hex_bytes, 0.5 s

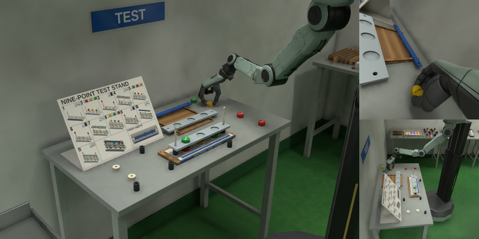R 166 838 1996, 0 100 0, -98 0 21, 28, tips 20 32 148, 30 79 150, 8 79 149, -13 49 72. Base. Camera 863, 0 43 90, 100 0 0

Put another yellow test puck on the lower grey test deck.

8397F46E2800800800E3080080080080080080080080080080080B7DA800800800
